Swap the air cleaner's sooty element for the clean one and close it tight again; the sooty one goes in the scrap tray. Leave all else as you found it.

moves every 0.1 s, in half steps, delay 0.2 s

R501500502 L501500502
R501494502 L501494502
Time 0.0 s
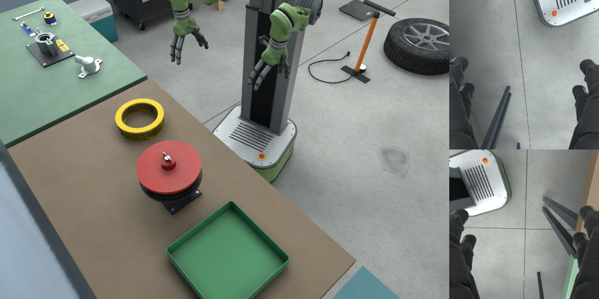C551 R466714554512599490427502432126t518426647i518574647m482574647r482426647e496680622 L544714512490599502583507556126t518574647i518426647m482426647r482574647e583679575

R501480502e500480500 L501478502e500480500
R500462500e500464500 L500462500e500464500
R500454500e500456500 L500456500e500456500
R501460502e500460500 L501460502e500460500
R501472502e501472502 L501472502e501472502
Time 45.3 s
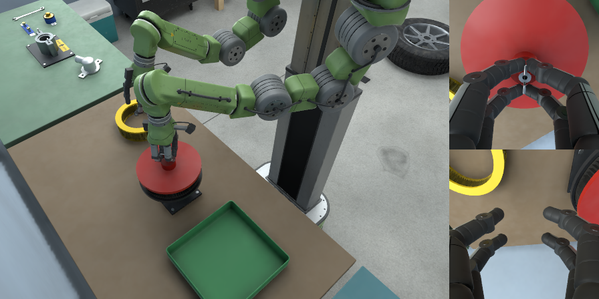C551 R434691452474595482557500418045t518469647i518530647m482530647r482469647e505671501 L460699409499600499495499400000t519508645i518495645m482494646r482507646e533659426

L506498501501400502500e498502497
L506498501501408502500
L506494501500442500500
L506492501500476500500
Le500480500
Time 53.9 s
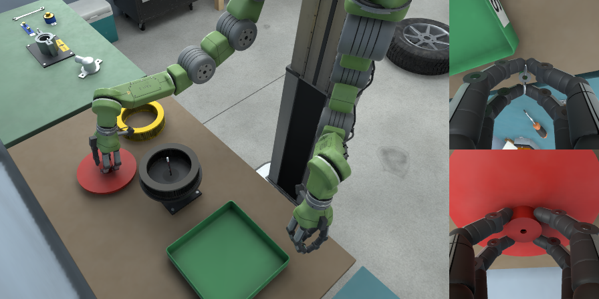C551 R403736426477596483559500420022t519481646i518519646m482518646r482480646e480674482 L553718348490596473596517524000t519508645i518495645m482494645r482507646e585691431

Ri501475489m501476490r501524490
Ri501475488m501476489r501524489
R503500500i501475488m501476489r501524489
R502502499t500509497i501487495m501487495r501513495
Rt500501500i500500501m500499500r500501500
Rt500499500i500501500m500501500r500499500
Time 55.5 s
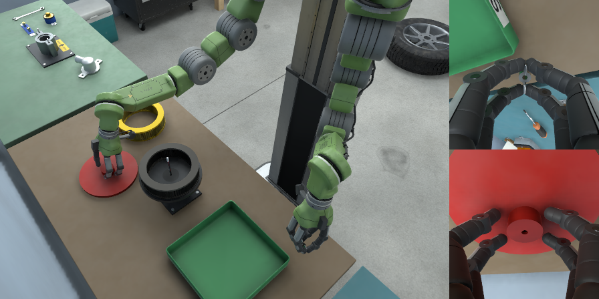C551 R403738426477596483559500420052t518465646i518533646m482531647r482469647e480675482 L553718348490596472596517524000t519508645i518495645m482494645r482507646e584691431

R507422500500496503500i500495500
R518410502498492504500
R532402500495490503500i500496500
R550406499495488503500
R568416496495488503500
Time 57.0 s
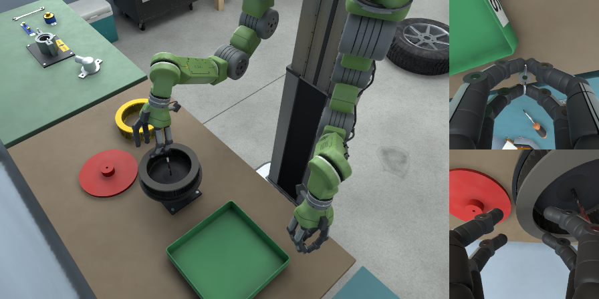C551 R445707421473591469576500435047t518468646i518531647m482531647r482469647e507681494 L554718348490596473596517524000t519508645i518495645m482494645r482507646e584691431

R501532502
hold
R502502503
hold
hold
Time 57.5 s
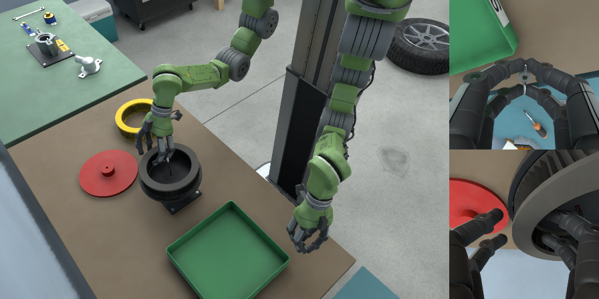C551 R445715421474591469576500435047t518468646i518531647m482531647r482469647e509684496 L553718348490596473596517524000t519508645i518495645m482494645r482507646e584691431

Rt500504500i500495500m500495500r500505500
hold
Rt500504500i500495500m500495500r500505500
Rt500504500i500495500m500495500r500505500
Rt500504500i500495500m500495500r500505500
Rt500504500i500495500m500495500r500505500
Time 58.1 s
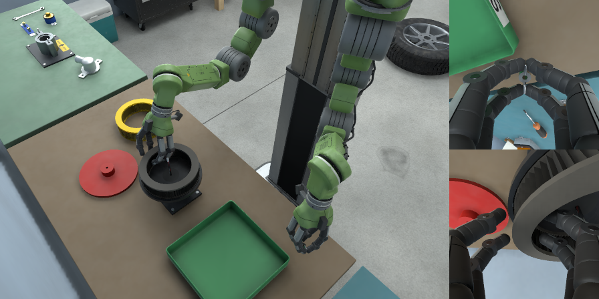C551 R446715421474591469576500435039t518472646i518527647m482527647r482474646e509684496 L553718348490596473596517524000t519508645i518495645m482494645r482507646e584691431

Rt500504500i500495500m500495500r500505500
Rt500504500i500495500m500495500r500505500
Rt500504500i500495500m500495500r500505500
Rt500504500i500495500m500495500r500505500
Rt500504501i500495500m500499500r500499500
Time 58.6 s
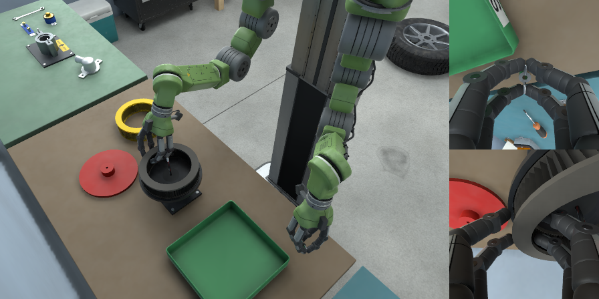C551 R446715421474591469576500435026t518478646i518520647m482520647r482480647e509684496 L553718348490596473596517524000t519508645i518495645m482494645r482507646e584691431

Rt500504501i500500499
Rt500504499i500491497m500491497r500510497
Rt500510495i500483493m500481493r500519493
Rt500515493i500475489m500475489r500525490
Rr500523490
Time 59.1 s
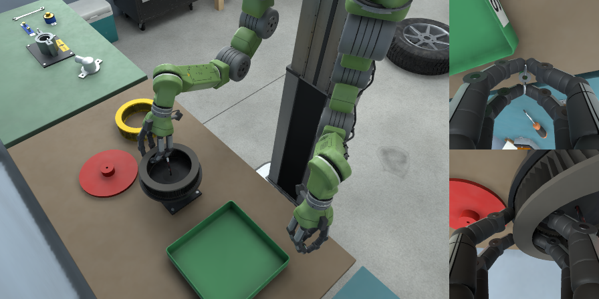C551 R446715421474591469576500435019t518482647i518517647m482517647r482483647e509684496 L553718348490596473596517524000t519508645i518495645m482494645r482507646e584691431

R500488503i500477490
R500474503i500478490
R501458502e493482493
R503444500498498501500t500514494e491474491 Le501498502
R507428495
R511410488499496498500
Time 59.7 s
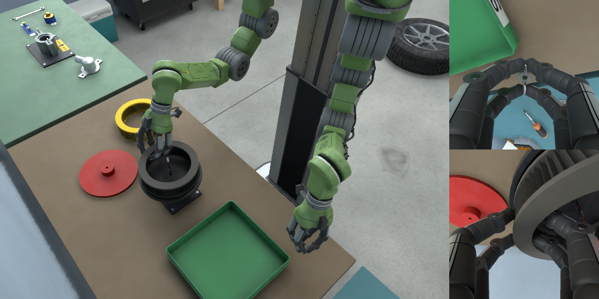C551 R445710421473591469576500435017t518483646i518516646m482516646r482483646e508682495 L553718348490596473596517524000t519508645i518495645m482494645r482507646e584691431

R522402472499494498500
R535410453500494500500
R547436435500494500500
R558464420499494498500
R563492412499494498500
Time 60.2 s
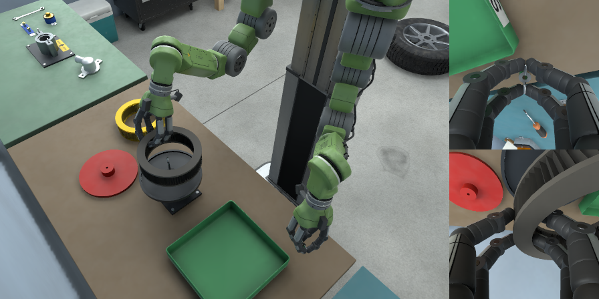C551 R450689415474591468579500438017t518483646i518516646m482516646r482483646e505672488 L553718348490596472596517524000t519508645i518495645m482494645r482507646e584691431

R564512411499494498500
R562526415499494498500
R562538417497494500500
R558548420497494500500
R557554421497494500500
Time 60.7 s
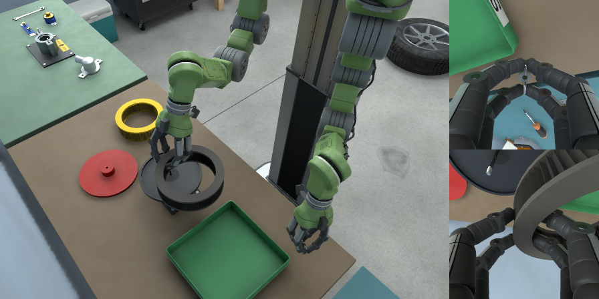C551 R465688392477592467582500442017t518483646i518516646m482516646r482483646e507668474 L553718348490596473596517524000t519508645i518495645m482494645r482507646e584691431

R555558425497494500500
R553564426497494500500
R551568430497494500500
R547572435497494500500
R538570446497494500500
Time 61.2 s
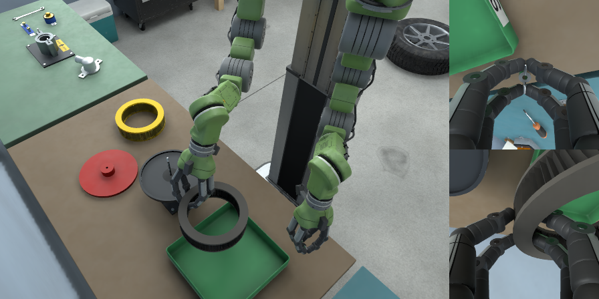C551 R480702371478592466585501447017t518483646i518516646m482516646r482483646e511670463 L554718348490596473596517524000t519508645i518495645m482494645r482507646e585691431

R528560463
R516540481496496498500
R505520497
R500504503
hold
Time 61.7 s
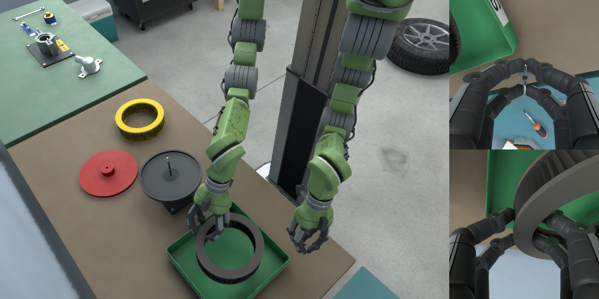C551 R489718357479592465587501450017t518483646i518516646m482516646r482484646e514670455 L554718348490596473596517524000t519508645i518495645m482494645r482507646e585691431

hold
R500516503498500497500
R498536504
R497548502498500497500
R497548502497500495500
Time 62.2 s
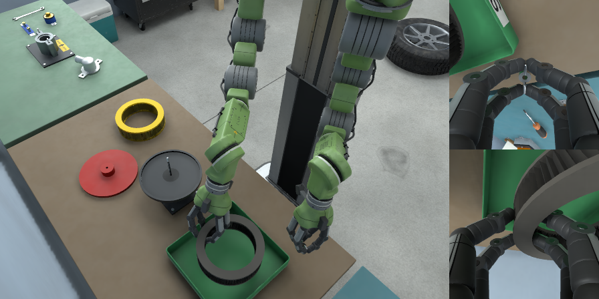C551 R489720357480591464587499451017t518483646i518516646m482516646r482484646e514671456 L554718348490596473596517524000t519508645i518495645m482494645r482507646e585691431

R498542504
R500536503498500497500 Lt500476486i500530481r500468480
R501526502
R501520504
R501510504
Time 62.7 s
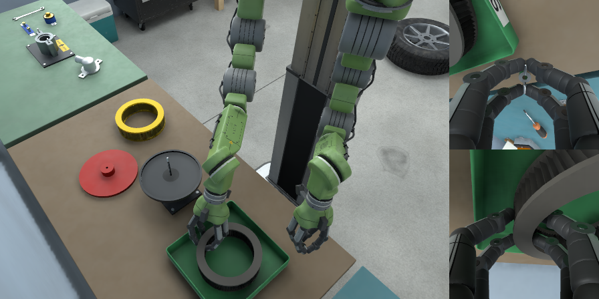C551 R488733357483591463587496451017t518483646i518516646m482516646r482484646e513674457 L553718348490596473596517524000t519508645i518495645m482494645r482507646e585691431

hold
hold
R500502503t500507497i500488496m500488496r500511496
Rt500499500i500499500m500499500r500501500
Ri500501500m500501500r500499500
Rt500499500i500501500m500501500r500499500
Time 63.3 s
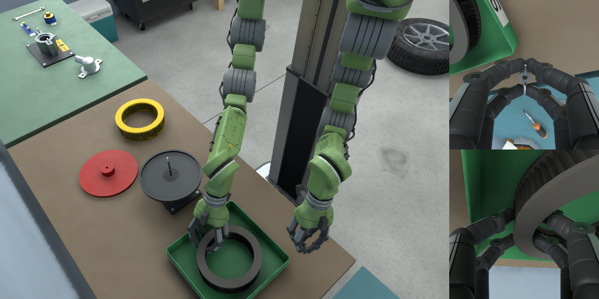C551 R488735357483591463587496451018t518482646i518516647m482517647r482483646e513674456 L554718348490596473596517524000t519508645i518494646m482494645r482507646e585691431

Rt500498500i500502500m500501500r500498500
Rt500497500i500502500m500502500r500498500
Rt500491500i500511499m500510499r500491500
Rt500489500i500512499m500513499r500488500
Ri500510500m500510500r500490500
Rt500496500
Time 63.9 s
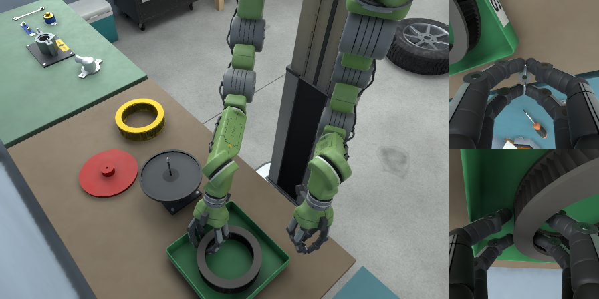C551 R488736357483591463587496451028t518477646i518521647m482521647r482479647e513674457 L553718348490596473596517524000t519508645i518494646m482494645r482507646e585691431

hold
hold
R501486504
R501464504
R501442504500502500500
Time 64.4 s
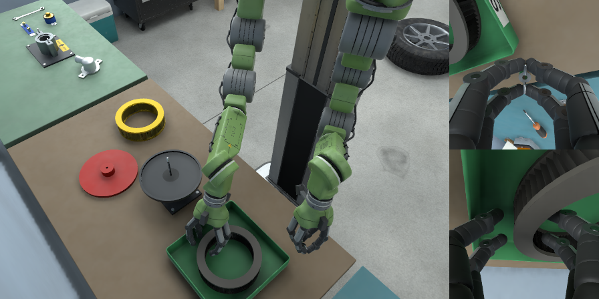C551 R488736357483591463587496451046t518469646i518530647m482531647r482469647e513674457 L554718348490596473596517524000t519508645i518494646m482494645r482507646e585691431

R499424506500506500500
R496412512500510500500
R490404524503514500500
R482402540503516500500
R474410557503516500500
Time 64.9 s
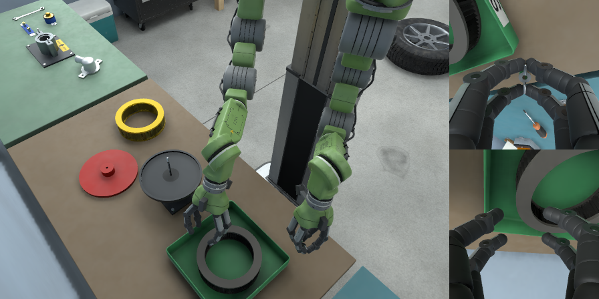C551 R488718359481591463584496446046t518469646i518530647m482531647r482469647e513672457 L554718348490596473596517524000t519508645i518494646m482494645r482507646e585691431

R467422572502516499500
R461436584503518498500
R457452592504518499500
R456466597504516499500
R454478601504516499500
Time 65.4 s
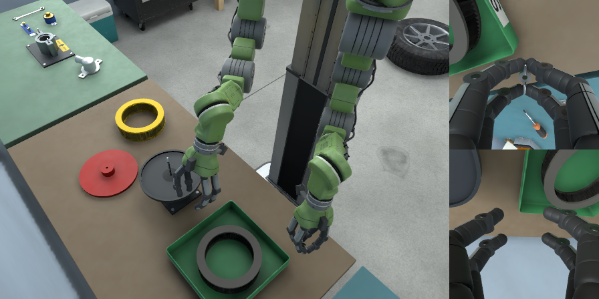C551 R480697376477592468576496435046t518469646i518530647m482531647r482469647e512670464 L554718348490596473596517524000t519508645i518494646m482494645r482507646e585691431

R452486602503518500500
R452494602503518500500
R451500603504518499500
R451506603504516499500
R451510603504516499500
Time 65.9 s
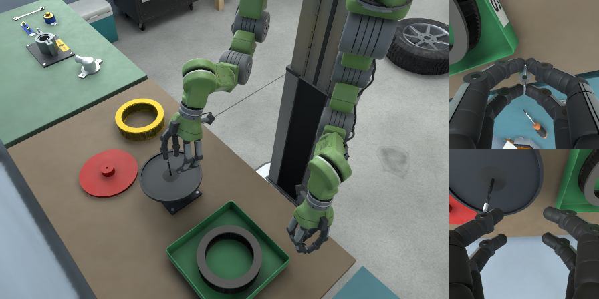C551 R468693401473592472565496424046t518469646i518530647m482531647r482469647e510674478 L554718348490596473596517524000t519508645i518494646m482494645r482507646e584691431

R453514604503518498500
R453516604503518498500
R452520602503516500500
R454524601503516500500
R454526601504518499500
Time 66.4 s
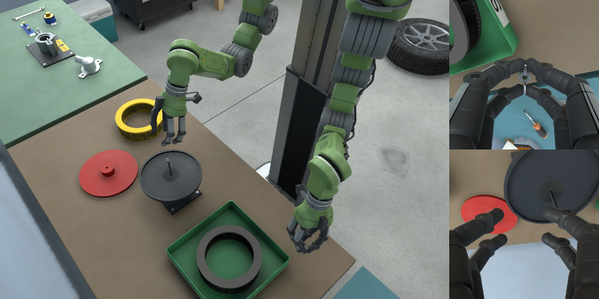C551 R456696428471593478553497416046t518469646i518530647m482531647r482469647e511678494 L553718348490596473596517524000t519508645i518494646m482494645r482507646e584691431

R453528599504518499500
R454530598503516500500
R454532598502516499500
R455534600502518499500
R456534597503518500500
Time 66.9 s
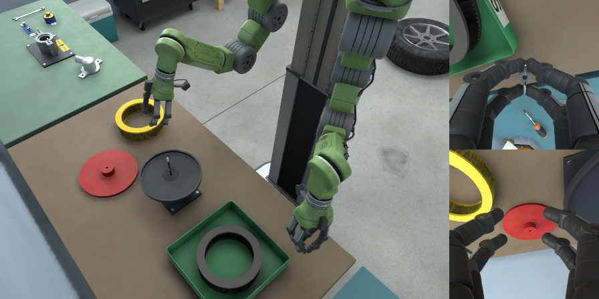C551 R444703453469594484541498409046t518469646i518530647m482531647r482469647e514683505 L553718348490596473596517524000t519508645i518494646m482494645r482507646e584691431

R458536596504518499500
R458538596503516498500
R458540593502516499500
R458542593503516500500
R458544590503516500500
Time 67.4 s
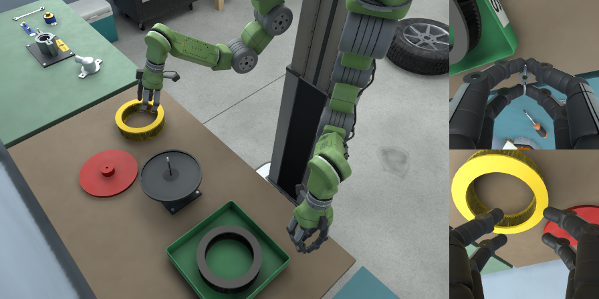C551 R432713479469594489527498404046t518469646i518530647m482531647r482469647e516687511 L553718348490596473596517524000t519508645i518494646m482494645r482507646e584691431

R461546586503516500500
R467546572503514500500
R478542552503512500500
R487530531500508500500
R496512512
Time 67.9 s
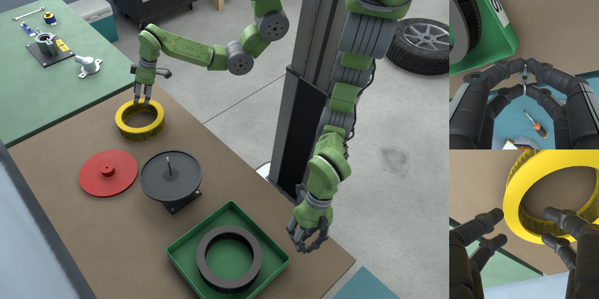C551 R422725500468595495513499401046t518469646i518530647m482531647r482469647e515690513 L553718348490596472596517523000t519508645i518494646m482494645r482507646e584691431

hold
hold
hold
hold
R501516502
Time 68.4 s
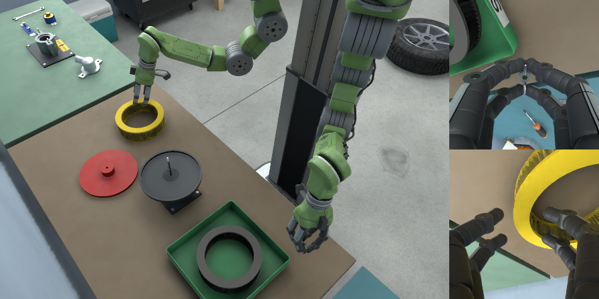C551 R421728502468595496511499401046t518469646i518530647m482531647r482469647e514691513 L553718348490596472596517524000t519508645i518494646m482494645r482507646e584691431

R501532502503500500500
R502538503
R501532502501500502500
R501520502
hold
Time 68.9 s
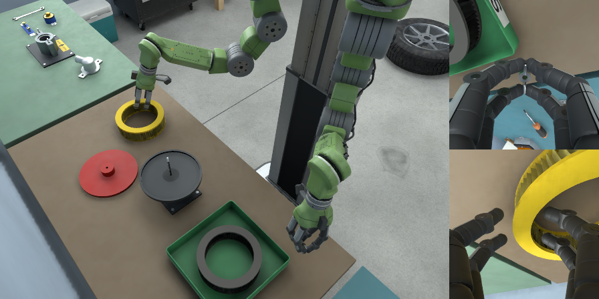C551 R421734503468595497511500401046t518469646i518530647m482531647r482469647e515692513 L553718348490596472596517524000t519508645i518494646m482494645r482507646e584691431

hold
R501498502
Rt500502501i500497500m500497500r500503500
Rt500504501i500494500m500495500r500505500
Rt500504500m500495500r500505500
Rt500506500i500494500m500495500r500505500
Rt500506500i500494500m500495500r500505500
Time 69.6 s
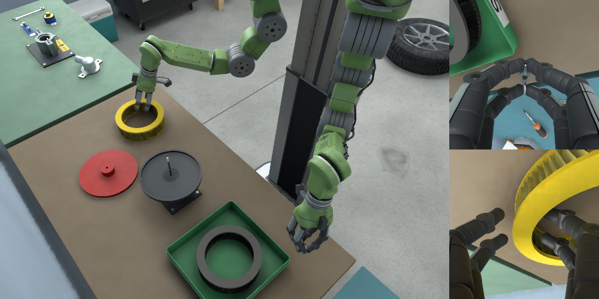C551 R421736503468595497511501401042t518471647i518528647m482529647r482471647e516693513 L553718348490596472596517524000t519508645i518494646m482494645r482507646e584691431

Rt500505500i500495500m500495500r500505500
Rt500506500i500494500m500495500r500505500
Rt500506500i500494500m500495500r500505500
Rt500505500i500494500m500495500r500505500
Rt500505500i500499500m500495500r500505500
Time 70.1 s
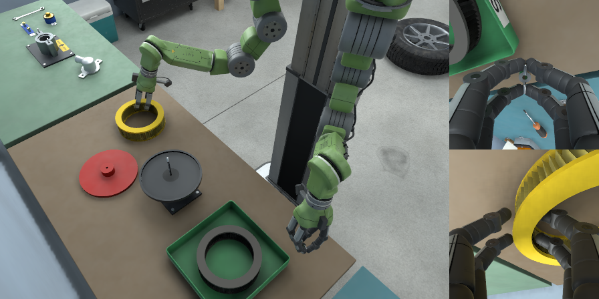C551 R421736503468595497511501401025t518479647i518520647m482521647r482478647e516693513 L553718348490596472596517524000t519508645i518494646m482494645r482507646e584691431

Rt500501500m500495500r500505500
Rm500494500r500500499
Rt500507497i500488496m500491497r500508497
Rt500513494i500480492m500483492r500517493
R501496502t500518492i500474488m500477488r500525489
R503480500500498500500i500476489m500478489
R503458498500496500500r500523490
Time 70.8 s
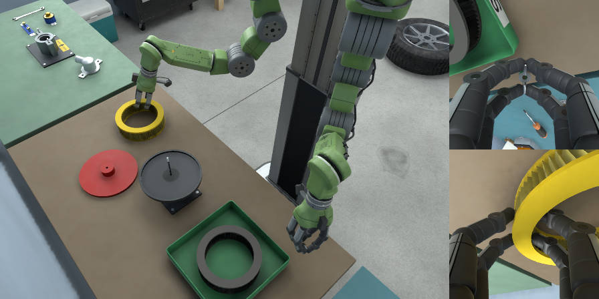C551 R421736503468595497511501401017t518484647i518516647m482515647r482483646e516693513 L553718348490596473596517524000t519508645i518494646m482494645r482507646e584691431

R507432485500490500500i500476489
R513414469500484500500
R517406451500482500500
R521410439500480500500
R523416432499480498500
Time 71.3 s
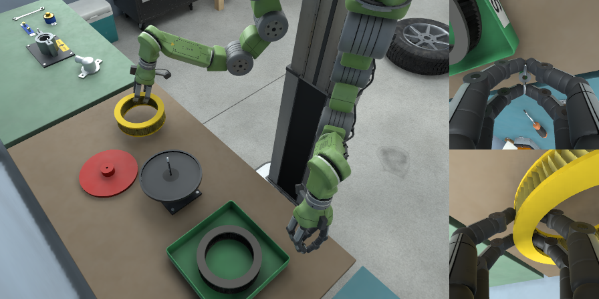C551 R422723499468595495518501402016t519484646i518516647m482515646r482484646e514690513 L553718348490596472596517524000t519508645i518494646m482494645r482507646e584691431

R524420427497480500500
R525426421497480500500
R527432417499480498500
R528436414499480498500
R529440413497480500500
